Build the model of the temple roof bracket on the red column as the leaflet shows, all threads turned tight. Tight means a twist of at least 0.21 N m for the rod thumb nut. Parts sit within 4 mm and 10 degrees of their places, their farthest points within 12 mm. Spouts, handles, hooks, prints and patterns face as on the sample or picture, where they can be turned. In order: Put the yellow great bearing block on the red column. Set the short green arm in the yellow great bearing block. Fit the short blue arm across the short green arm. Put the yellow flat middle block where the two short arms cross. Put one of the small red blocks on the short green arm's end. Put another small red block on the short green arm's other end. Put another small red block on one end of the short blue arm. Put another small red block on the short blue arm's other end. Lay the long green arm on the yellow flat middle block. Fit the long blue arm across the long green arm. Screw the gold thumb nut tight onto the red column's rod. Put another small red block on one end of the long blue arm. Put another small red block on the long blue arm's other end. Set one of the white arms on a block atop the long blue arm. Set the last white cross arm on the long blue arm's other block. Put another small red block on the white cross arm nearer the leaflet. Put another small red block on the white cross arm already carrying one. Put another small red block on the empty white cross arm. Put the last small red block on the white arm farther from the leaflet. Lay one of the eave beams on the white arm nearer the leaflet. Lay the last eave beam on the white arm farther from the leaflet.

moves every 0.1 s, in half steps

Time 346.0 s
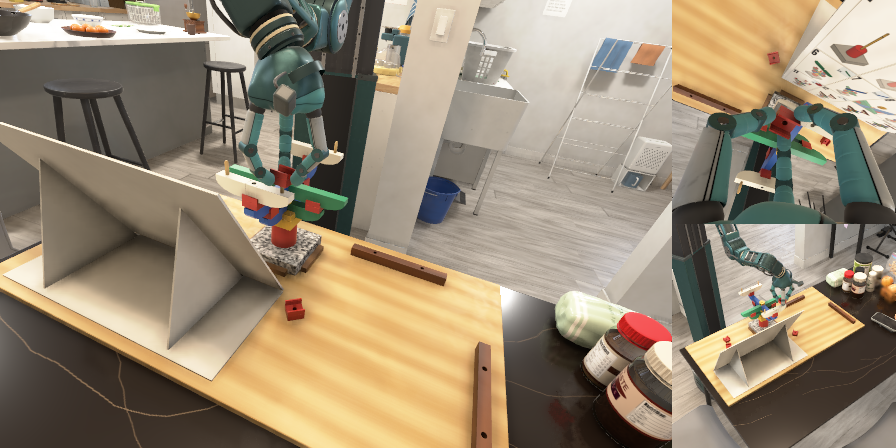C533 R489551359500600500409500541026t500481651i520511652m480511652e495506427

Rt500508497i484491492m516491492
Ri484491492m516491492
hold
Rt500506497
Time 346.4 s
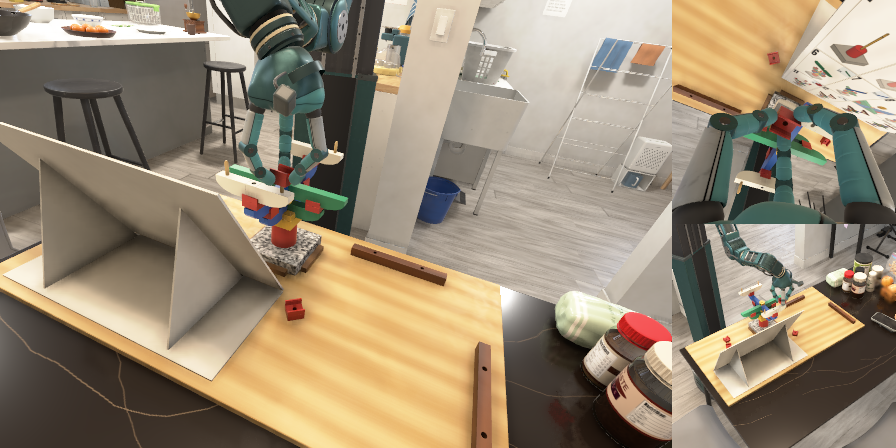C533 R489551359500600500409500541025t500482650i519511652m481511652e495506427

R500502500501502496500
R498508498506502487500m516491492
R496512499505502483500
R496514499504502489500
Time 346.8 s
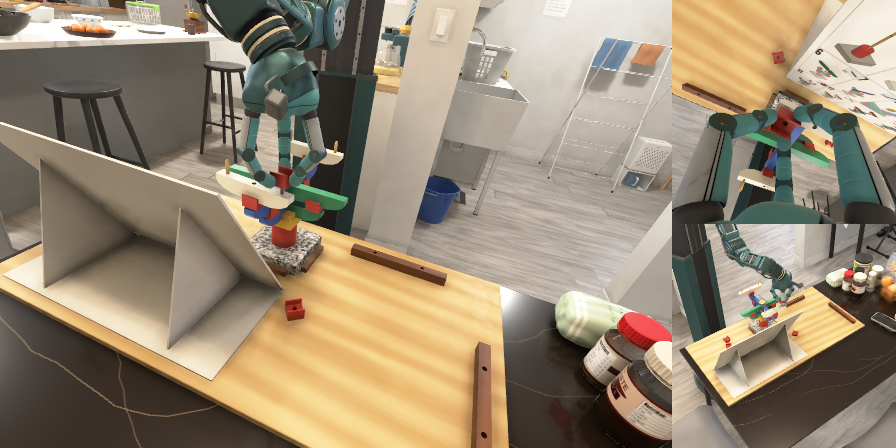C533 R489552358508600502410506542025t500482650i519511652m481511652e493505425

R498516500502502498500
R498518502
R498520502500502502500
R498524502500504500500
